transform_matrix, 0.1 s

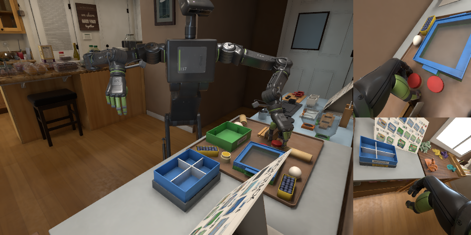R 442 -345 219, -7 0 -100, 100 1 -7, 17, tips 15 31 125, 24 63 125, 6 63 125, -10 41 66, -21 39 60. L 477 347 44, 0 0 -100, -97 -23 0, 37, tips 15 -11 124, 15 -83 126, 6 -43 74, -10 -40 66, -22 -39 60. Base. Camera 1204 -211 512, -91 10 -40, 11 99 0
right matrix: -0.007 0.997 -0.072 0.442 1.000 0.007 -0.004 -0.345 -0.004 -0.073 -0.997 0.219; gripper: 0.017; thumb: 0.015 0.031 0.125; index: 0.024 0.063 0.125; middle: 0.006 0.063 0.125; ring: -0.010 0.041 0.066; little: -0.021 0.039 0.060
left matrix: 0.234 -0.972 -0.002 0.477 -0.972 -0.234 0.002 0.347 -0.003 0.001 -1.000 0.044; gripper: 0.037; thumb: 0.015 -0.011 0.124; index: 0.015 -0.083 0.126; middle: 0.006 -0.043 0.074; ring: -0.010 -0.040 0.066; little: -0.022 -0.039 0.060
base: 0.000 0.000 0.000

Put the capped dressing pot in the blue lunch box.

right matrix: -0.007 0.997 -0.072 0.442 1.000 0.007 -0.003 -0.345 -0.003 -0.072 -0.997 0.219; ring: -0.010 0.040 0.066; little: -0.021 0.039 0.059
left matrix: 0.234 -0.972 -0.001 0.477 -0.972 -0.234 0.002 0.347 -0.003 0.001 -1.000 0.045; gripper: 0.030; thumb: 0.015 -0.017 0.124; index: 0.015 -0.078 0.126; middle: 0.007 -0.043 0.074; ring: -0.010 -0.040 0.067
